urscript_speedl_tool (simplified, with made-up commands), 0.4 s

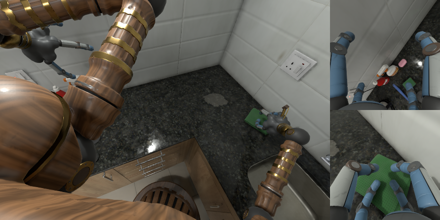R 661 749 478, 17 62 76, 59 56 -59, 49, tips 0 -35 179, 34 0 179, -1 34 178, -34 1 178. L -438 328 558, 2 66 75, 99 -9 5, 195, tips 0 110 179, 110 0 179, 0 -110 179, -110 0 179. Camera 1654, 0 81 58, 100 0 0

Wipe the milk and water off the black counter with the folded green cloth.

right: speedl(in_tool([-0.139, -0.037, -0.085, 0.07, -0.12, -0.13]), a=5)
right: rq_move(153)
right: set_thumb([0.000, 0.000, 0.000])
right: set_index([0.000, 0.000, 0.000])
right: set_middle([0.002, 0.003, 0.000])
right: set_ring([-0.001, -0.003, 0.000])
left: speedl(in_tool([0.000, 0.003, -0.001, 0.00, 0.00, 0.00]), a=5)
left: rq_move(0)
left: set_thumb([0.000, 0.000, 0.000])
left: set_index([0.000, 0.000, 0.000])
left: set_middle([0.000, 0.000, 0.000])
left: set_ring([0.000, 0.000, 0.000])
